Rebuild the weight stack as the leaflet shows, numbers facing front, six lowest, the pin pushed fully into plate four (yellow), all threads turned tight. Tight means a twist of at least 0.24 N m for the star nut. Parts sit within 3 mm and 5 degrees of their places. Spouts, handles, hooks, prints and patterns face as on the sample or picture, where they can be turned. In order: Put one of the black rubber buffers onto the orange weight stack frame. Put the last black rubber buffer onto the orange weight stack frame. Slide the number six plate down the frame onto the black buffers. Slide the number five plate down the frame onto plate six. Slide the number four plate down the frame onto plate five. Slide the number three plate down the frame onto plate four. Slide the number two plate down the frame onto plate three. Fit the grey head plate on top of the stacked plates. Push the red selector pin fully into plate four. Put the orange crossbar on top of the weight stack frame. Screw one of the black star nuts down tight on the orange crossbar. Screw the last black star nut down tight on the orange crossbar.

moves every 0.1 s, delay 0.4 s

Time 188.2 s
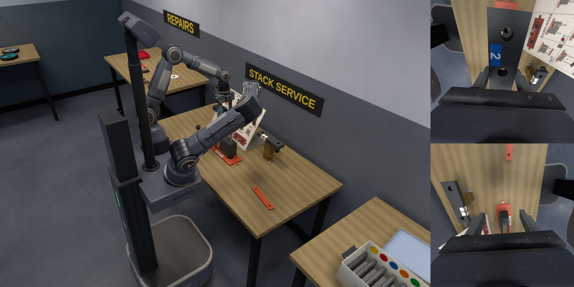C535 R544713592500600499416499445076e532643515 L516720635509598485583501556054e446624620

L499530500
L498538500
L498543500
L499541499
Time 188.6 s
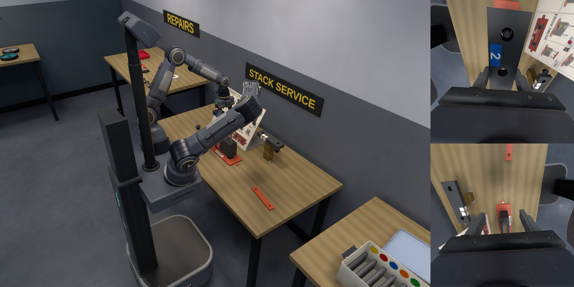C535 R544713592500600499416499445076e532643515 L516728635509598485583501556054e449626621

L498533500
L498522499
L499512500
L499505499
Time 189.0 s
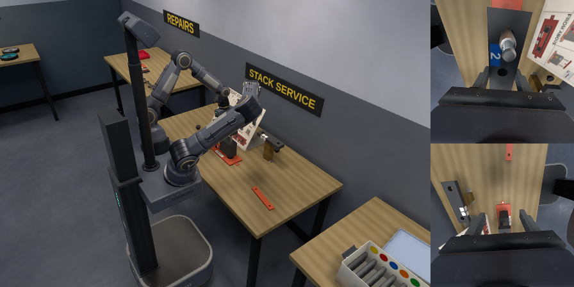C535 R544713592500600499416499445076e532643515 L516748635509598485583501555054e459635626

L499500500
hold
hold
L499502499500500500522
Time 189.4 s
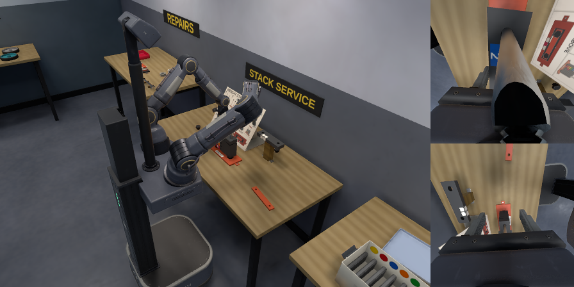C535 R544713592500600499416499445076e532643515 L515758635509598485583501556054e463639627

hold
hold
hold
hold
hold
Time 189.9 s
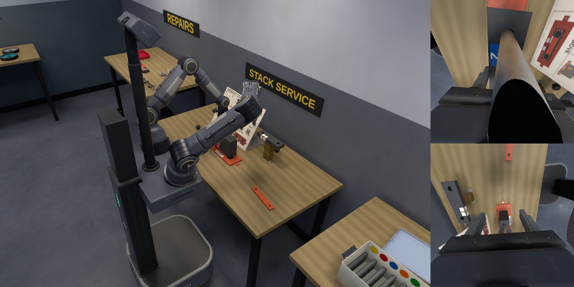C535 R544713592500600499416499445076e532643515 L516759635509599486583500556054e463640627

hold
hold
L499492500
L499484499
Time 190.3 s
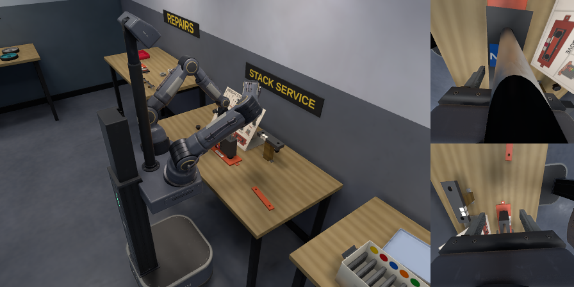C535 R544713592500600499416499445076e532644515 L516759635509599486583500556076e464640627

L499473499
L498466498
L494466496e481482496
L488470493e479482495
L482465489
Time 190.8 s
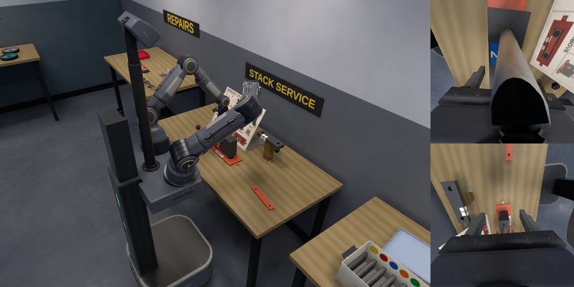C535 R544713592500600499416499445076e532644515 L516756635510598486583500556076e462638627

L477458484
L473452482
L472453482
L471457481
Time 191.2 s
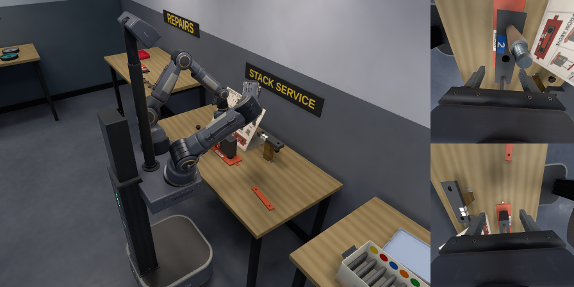C535 R544713592500600499416499445076e532644515 L513743633510598486583500556076e454630624

L471464481
L476476484
L483487489
L491495494
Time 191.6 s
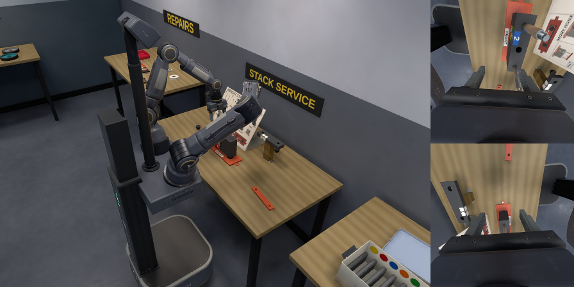C535 R544713592500600499416499445076e532644515 L503725626510598486583500556076e437619618

L496498498
hold
hold
B504500500
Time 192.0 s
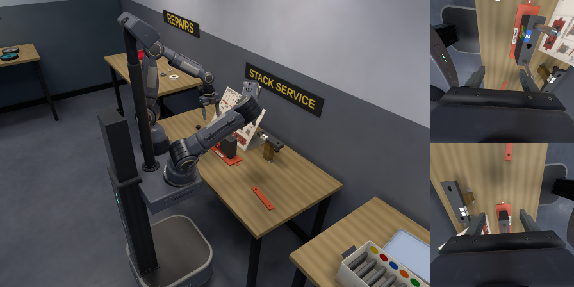C535 R544713592500600499416499445076e532644516 L493714620510598486583500556076e423614615

B517501501
B532502502
B541502502
B539502502
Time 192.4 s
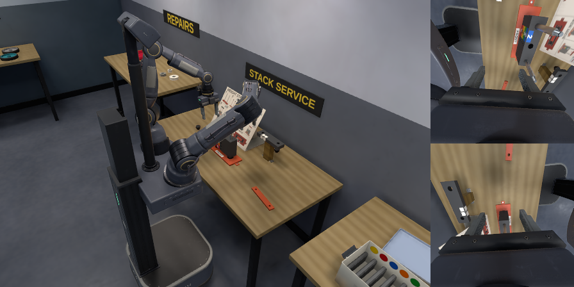C535 R544713592500600499416499445076e533644516 L493714620509598486583500556076e422614615

B528502501
hold
hold
hold
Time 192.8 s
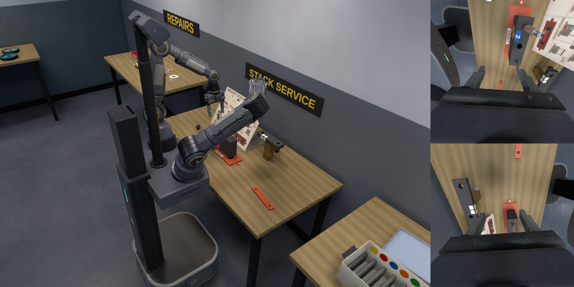C535 R555714601500600499417499445076e541644523 L503714628509598485583500556076e431614621

hold
hold
hold
hold
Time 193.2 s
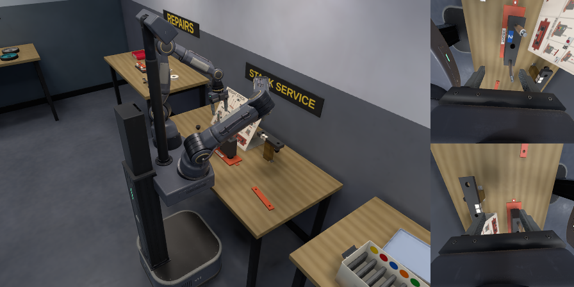C535 R557713603500600499417500445076e547643527 L506713630510598486583500556076e435614626

hold
hold
hold
R502504502 L496498505499500499500
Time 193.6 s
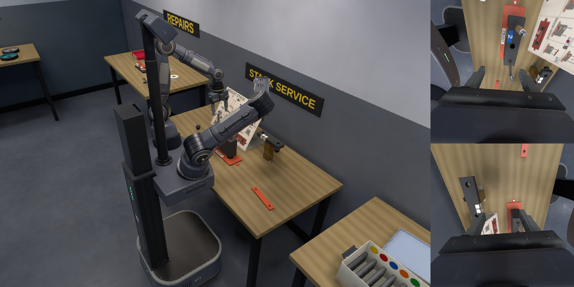C535 R558713603500600499417499445076e547644527 L507714631509598485583500556076e436614626

R506509505499500499500 L492495512498499498500
R512518511 L486493523497498497500
R517526516498500498500 L481491533495498497500
R523532519497500498500 L477492540493498496500
R527534521497500498500 L475494544493497495500
